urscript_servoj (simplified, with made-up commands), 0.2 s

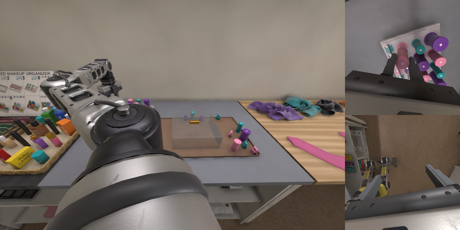R joints 17 137 1 97 138 -104 6, 281 -412 1223, 0 0 -100, 0 -100 0, 110. L joints 91 128 -88 54 88 -92 57, -61 752 934, 0 0 -100, 74 67 0, 31. Torso joints 384. Base. Head 71 36. Camera 68 83 1274, 26 77 -58, 95 -32 0
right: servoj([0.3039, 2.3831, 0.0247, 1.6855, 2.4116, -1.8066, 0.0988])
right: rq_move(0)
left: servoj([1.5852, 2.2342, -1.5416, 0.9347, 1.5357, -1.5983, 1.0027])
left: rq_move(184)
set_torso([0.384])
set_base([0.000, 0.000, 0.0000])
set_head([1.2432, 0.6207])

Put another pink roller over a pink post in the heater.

left: servoj([1.6412, 2.2372, -1.6157, 0.9393, 1.5265, -1.5519, 1.0063])
left: rq_move(255)
set_base([0.000, 0.000, -0.0005])
